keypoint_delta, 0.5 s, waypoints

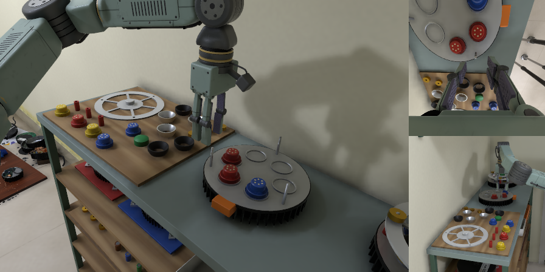R 32 297 538, 1 100 0, -64 1 -77, 43. Base. Camera 433, 3 50 86, 100 -7 0

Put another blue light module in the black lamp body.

R353531631498500500498499500 B500500500
